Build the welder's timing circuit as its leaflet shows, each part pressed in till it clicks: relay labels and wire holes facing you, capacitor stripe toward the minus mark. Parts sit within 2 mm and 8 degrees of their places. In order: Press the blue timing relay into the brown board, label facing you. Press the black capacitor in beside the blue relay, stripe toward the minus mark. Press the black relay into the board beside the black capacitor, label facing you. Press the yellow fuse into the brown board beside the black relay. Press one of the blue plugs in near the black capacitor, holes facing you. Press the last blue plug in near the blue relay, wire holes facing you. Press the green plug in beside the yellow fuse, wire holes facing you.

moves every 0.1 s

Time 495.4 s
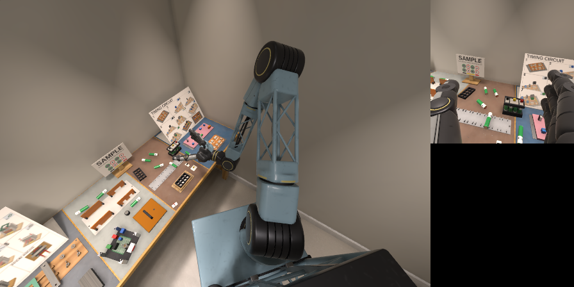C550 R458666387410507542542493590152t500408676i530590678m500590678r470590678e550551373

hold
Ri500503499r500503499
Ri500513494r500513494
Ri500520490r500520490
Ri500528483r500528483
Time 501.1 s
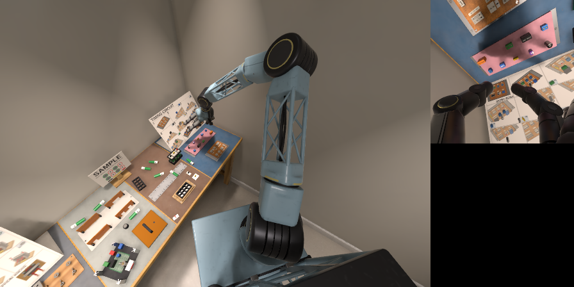C550 R481683453487595529409500458031t500472676i530625657m500526678r470625657e556546369

R504503514498497501500
R504503510498498501500
R502501506
hold
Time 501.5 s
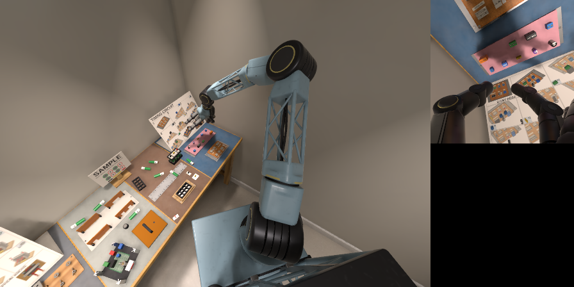C550 R482684456485595526410498456031t500472676i530625657m500526678r470625657e560552372

hold
hold
R497508504499497499500
R493518508497493497500
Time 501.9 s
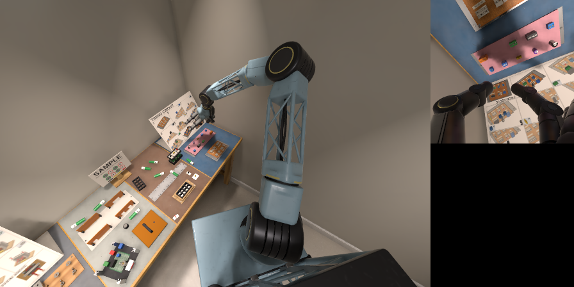C550 R481684457485596526411499455031t500472676i530625657m500526678r470625657e560553373

R489532514494485493500e481534525
R487541517491478489500e465542530
R486549515488475489500e458549531
R489553513487474491500e458553528
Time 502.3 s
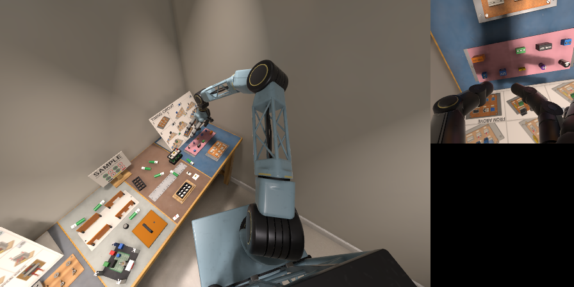C550 R477703463494600507430501429031t500472676i530625657m500526678r470625657e550570385

R493547509489478494500e466548521
R496535505493485497500e479536514
R499520501497493498500e491521508
R501509500e498509503
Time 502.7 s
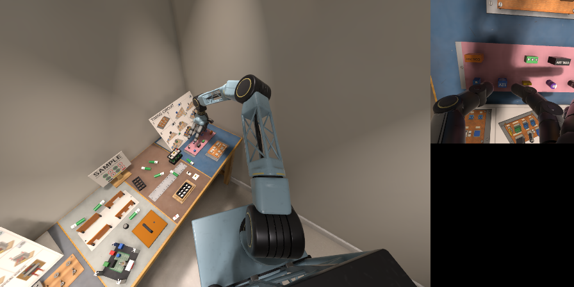C550 R475716465498600497445496417031t500472676i530625657m500526678r470625657e540586391

R500502500500500500500e500501500
hold
hold
R499505500
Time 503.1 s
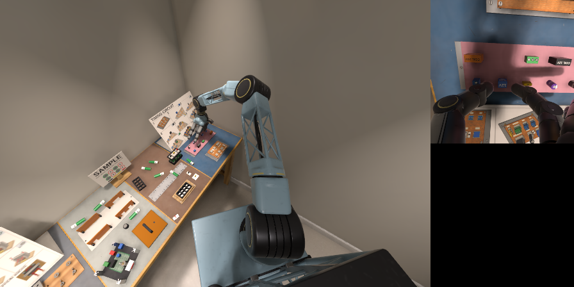C550 R475716465498600497445496417031t500472676i530625657m500526678r470625657e540587392

R497509500501500500500
R497511499
R499508500
R501505500
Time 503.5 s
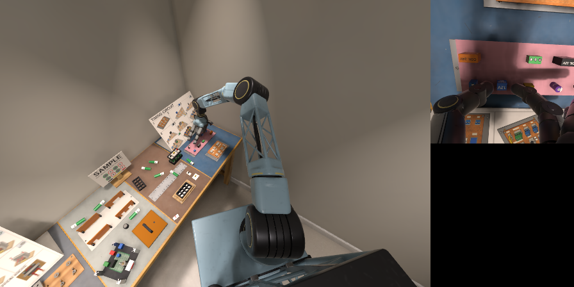C550 R474720465498600498445497417031t500472676i530625657m500526678r470625657e539589392

hold
hold
hold
R500501500t500503500m500496500
Rt500503499i500499501m500494498r500499501
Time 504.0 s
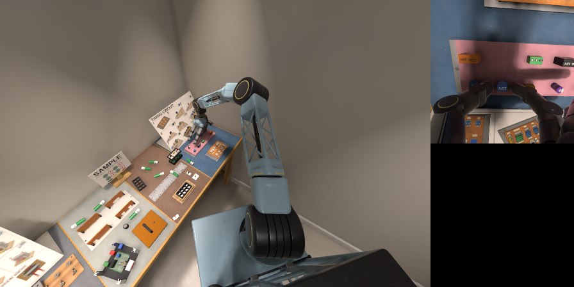C550 R474721465498600498445497417030t500472676i530625657m500526678r470625657e539589392

Rt500512496i500494505m500481493r500495504
Rt500502500i500500501m500499500r500500499
Rt500505499i500499501m500493498r500499501
Rt500507498i500492506m500490497r500493505
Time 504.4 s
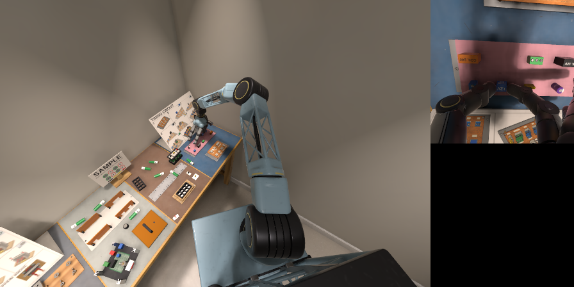C550 R474721465498600498445497417018t500477674i530623659m500518676r470623658e538589392

Ri500492506r500492506
Rt500509497i500492506m500487495r500492506
R500498500t500510497i500492505m500487495r500492505
R500488500t500512496i500492505m500485494r500492505
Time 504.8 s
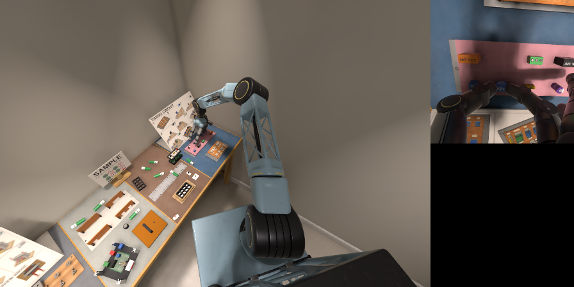C550 R474721465498600498445497417013t500478674i530613666m500515675r470614665e538589392

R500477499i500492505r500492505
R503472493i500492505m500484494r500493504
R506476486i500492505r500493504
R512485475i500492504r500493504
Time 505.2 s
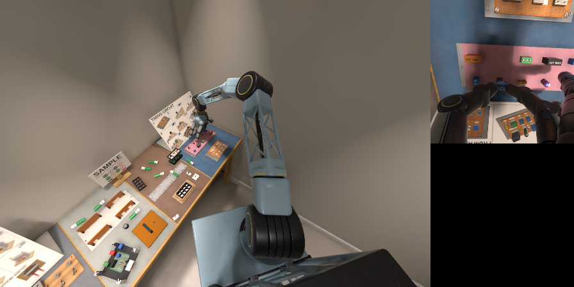C550 R475711462498600498445497417013t500479674i530603672m500515676r470604671e541581390

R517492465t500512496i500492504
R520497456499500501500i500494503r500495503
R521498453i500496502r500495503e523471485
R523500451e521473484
